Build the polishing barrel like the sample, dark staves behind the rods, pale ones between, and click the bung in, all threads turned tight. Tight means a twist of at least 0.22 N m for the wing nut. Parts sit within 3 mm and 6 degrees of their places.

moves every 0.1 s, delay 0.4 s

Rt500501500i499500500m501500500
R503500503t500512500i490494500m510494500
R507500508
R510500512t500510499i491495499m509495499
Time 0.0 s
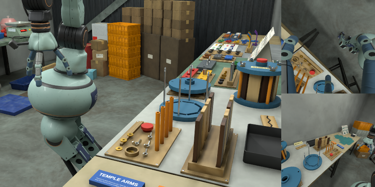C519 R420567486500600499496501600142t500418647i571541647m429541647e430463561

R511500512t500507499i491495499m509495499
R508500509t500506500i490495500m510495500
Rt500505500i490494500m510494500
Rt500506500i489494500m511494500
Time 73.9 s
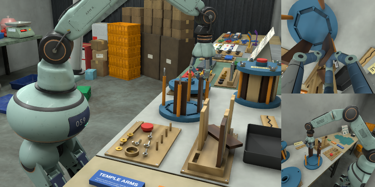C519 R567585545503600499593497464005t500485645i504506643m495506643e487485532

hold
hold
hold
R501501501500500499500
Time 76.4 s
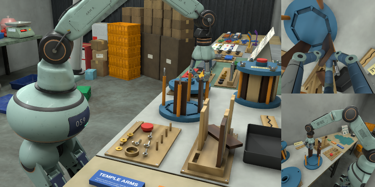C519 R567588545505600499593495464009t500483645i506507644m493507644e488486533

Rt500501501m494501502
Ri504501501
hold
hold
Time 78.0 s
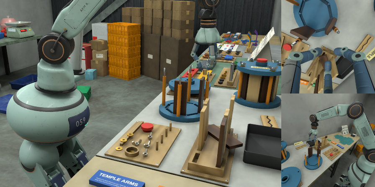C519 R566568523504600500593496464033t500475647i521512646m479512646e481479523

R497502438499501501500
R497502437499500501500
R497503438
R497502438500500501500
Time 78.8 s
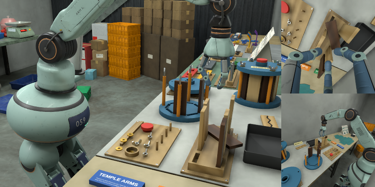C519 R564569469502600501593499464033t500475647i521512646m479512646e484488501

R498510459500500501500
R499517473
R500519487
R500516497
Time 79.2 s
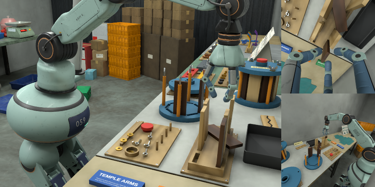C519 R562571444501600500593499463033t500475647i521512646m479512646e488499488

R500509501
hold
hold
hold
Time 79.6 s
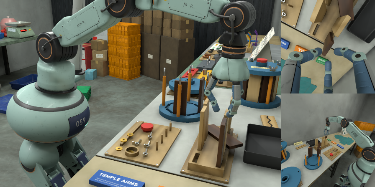C519 R562578436500600501593501463033t500475647i521512646m479512646e490507483

R501505499
R502511499
R502518499
R502522499499500499500t500505500i496497500m504498500
R501521500
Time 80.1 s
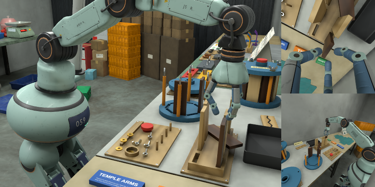C519 R562579437500600500593500463033t500475647i521512646m479512646e490507483

R500514500t500505500m504498500
R500507500t500505500i496498500m504498500
Rt500505500i496498500m504498500
Rt500505500i496498500m504497500
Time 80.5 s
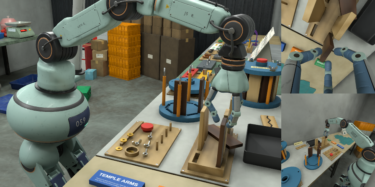C519 R563587436500600500593499463029t500478647i519511647m481511646e491509483

Rt500499500i500499500m504497500
Rt500499500m504497500
Rt500502499i499499499m501499499
Rt500518492i481489489m516490489
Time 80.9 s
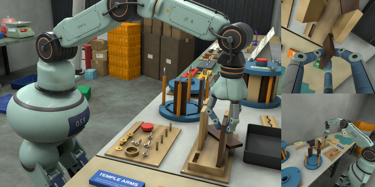C519 R563590436501600499593499463020t500483647i515509647m484510647e491510483

Rt500530482i467481474m530481474
R500499500t500537472i462476461m537476461
R500493500i470477468m531477467
R500486500t500537472i469478465m532478465
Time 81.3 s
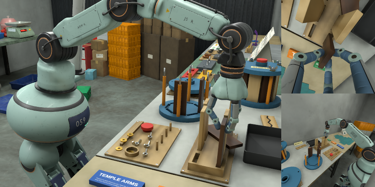C519 R563589436501600499593499463016t500483647i514508646m488508647e491510483

R499474501t500535474
R497463502m532477465
R494451503
R492444505
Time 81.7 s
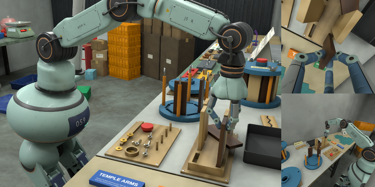C519 R563589436500600499593499463005t500486646i505507643m495507643e491509483

R492442511501498501500
R492443518501495501500
R494456529500491500500
R495468541500487500500
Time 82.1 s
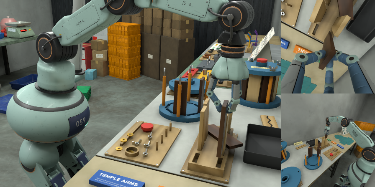C519 R561573437501600499593499463006t500486646i505508643m495507643e488503485

R497481553501482500500
R498491560501479500500
R499496563501478500500
R499497563501478500500
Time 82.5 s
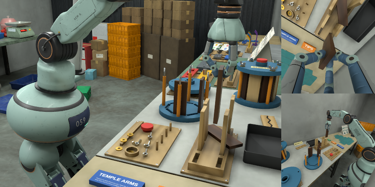C519 R558549447501600500596499473006t500486646i505508643m495507643e482489493

R500497563501478500500
R500497562501478500500
R500497563501478500500
R499496562501478500500
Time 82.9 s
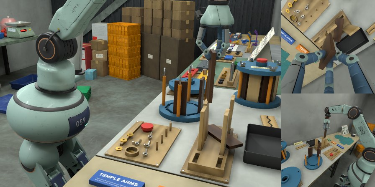C519 R557545473501600500600499503005t500486646i505508643m495507643e475478507

R499496562501478499500
R500497563501477499500
R500497564501477499500
R499497563501478500500
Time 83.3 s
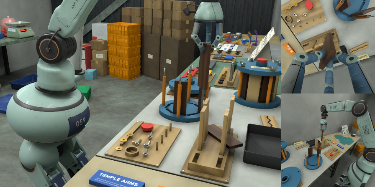C519 R557544497501600501595499532005t500486646i505508643m495507643e472474515

R499498562501478500500
R500501562501478499500
R500511561501479499500
R499521556501481500500
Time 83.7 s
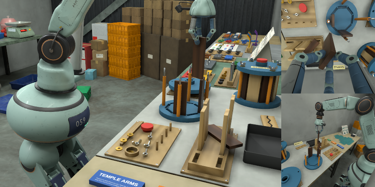C519 R557542528502600502576497565005t500486646i505508643m495507643e469471526

R499536546501484500500
R500548534501487499500
R500556521500492499500
R499559511500496500500
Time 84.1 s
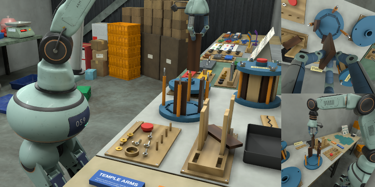C519 R557545554502600502552497586005t500486646i505508643m495507643e472473534

R500554505
R500544501
R499531499501500499500
R499518499
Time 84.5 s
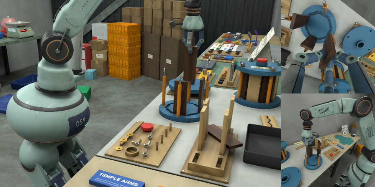C519 R557563567502600503537497593005t500486646i504508643m495507643e476476539

R500507500
hold
hold
hold
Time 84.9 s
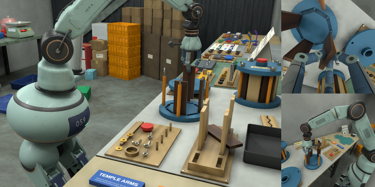C519 R557584568502600503536496593005t500486646i504508643m495507643e482482541

R500503500499500500500
R500506501499499500500
R500508502
R500508501
R500506500
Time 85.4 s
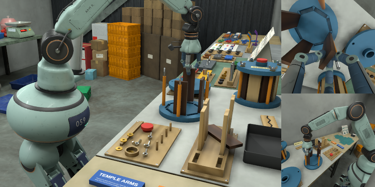C519 R557585569502600503536496593005t500486646i504508643m495507643e483482541

R500505500
R500505500
R500504500
R500502500
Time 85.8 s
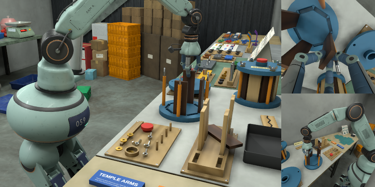C519 R557588569502600503535497594005t500486646i504508643m495507643e484483541

hold
hold
Rt500519489i482487485m519487485
Rt500499500i499500500m501500500
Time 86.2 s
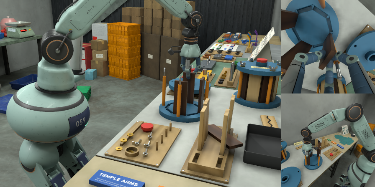C519 R557590569502600503535497594005t500486646i504508643m495508643e485484542

Rt500498500i502501500m498501500
Rt500496500i503502500m497502500
R500501500t500493500i508503501m492503501
Rt500492500i510503502m490503502
Rt500495500i510502502m490502502
Rt500499500i508501502m493501502
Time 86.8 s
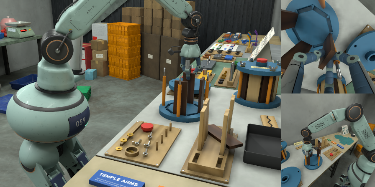C519 R557590569502600503535497594011t500482646i507509643m492509644e485484542

hold
hold
R500493500m499500500
R500485500
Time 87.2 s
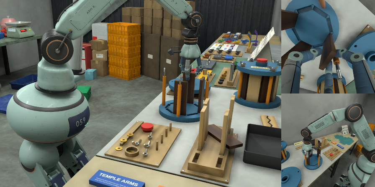C519 R557590569502600503535497594029t500476646i518512645m482511646e485484542

R501472497500502500500m499500500
R502462493500504500500t500499500i501500500m499501500
R505461484500509500500
R509467473500515501500
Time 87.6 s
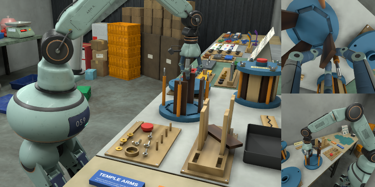C519 R557587569502600503535497594031t500476646i520512646m480512646e484483541

R513480459500523501500
R516492449500528501500
R517498444500530501500
R518501443500532502500
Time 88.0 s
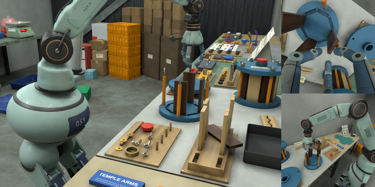C519 R559572562502600503548497588033t500475646i521512646m479512646e479479537

R518502442499532501500
R519501442499532501500
R518501442499532501500
R518502441499532501500
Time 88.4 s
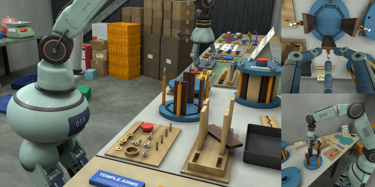C519 R566570539501600503581498559033t500475646i521512646m479512646e483481529

R518501443499532500500
R518501444499531500500
R515501450499528500500
R513503457499524500500
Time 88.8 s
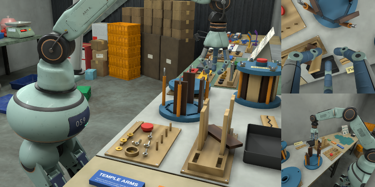C519 R573570516500600502598499520033t500475646i521512646m479512646e487486522

R510510470499516500500
R506518482499510500500
R503519492499505500500
R501515497
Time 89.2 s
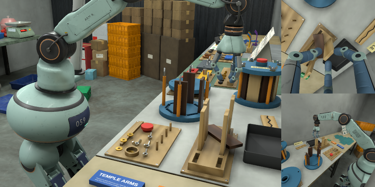C519 R580570494500600501597500476033t500475646i521512646m479512646e494496511

R500509500
hold
hold
hold
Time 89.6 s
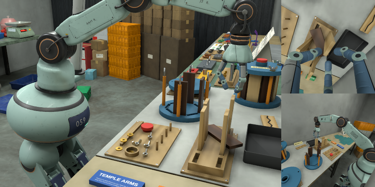C519 R582577487500600501593500463033t500475646i521512646m479512646e498504507

hold
hold
hold
hold
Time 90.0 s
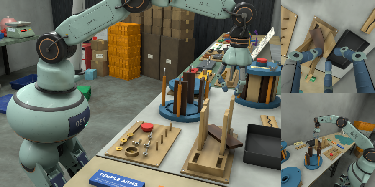C519 R582579487500600500593500463033t500475646i521512646m479512646e499504507

R502505499
R504510499
R505518500500499500500
R503523500t500504500i497498500m504498500
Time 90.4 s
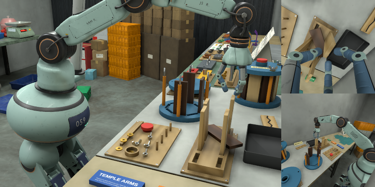C519 R582579487500600500593500463033t500475646i521512646m479512646e499504507

R501520500
R500515500t500504500i497498500m504497500
R500507500t500504500i496498500m504497500
Rt500504500m504497500
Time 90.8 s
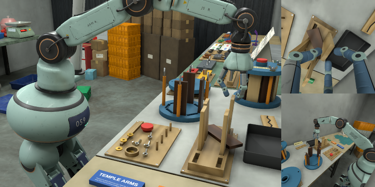C519 R584585486500600500593500464031t500476646i520512646m480512646e501508507

R500500500t500504500i496498500m504498500
R500500500t500504500i496498500m504498500
Rt500499500m500499500
Ri496497500m499500500
